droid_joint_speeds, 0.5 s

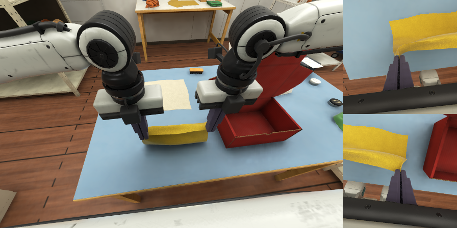R joints 119 43 -109 126 -71 79 -104, 343 -151 155, 0 0 -100, 4 -100 0, 2. L joints 94 25 -82 119 98 -97 96, 336 57 155, 0 -1 -100, 4 -100 1, 2. Torso joints 325. Base. Head -6 52. Camera 145 -7 488, 62 -6 -78, -10 -100 0

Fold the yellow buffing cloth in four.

[0.21, -0.01, 0.23, -0.05, 0.34, 0.23, 0.02, 1.00, 0.29, 0.03, 0.15, 0.00, 0.37, -0.11, 0.05, 1.00, 0.001, 0.000, 0.000, 0.000, 0.00, 0.00]
